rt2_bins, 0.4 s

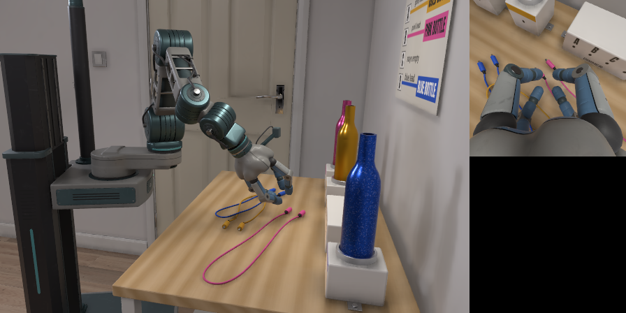R 541 -285 73, 65 11 -76, -41 -79 -46, 33, tips 0 -26 157, 26 0 157, 0 26 157, -26 0 157. Base. Camera 298 -1216 409, 12 96 -24, 99 -12 2

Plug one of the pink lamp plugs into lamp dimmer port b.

0 138 107 128 129 127 212 203 128 128 128 128 128 128 128 128 128 128 128 128 128 128 128
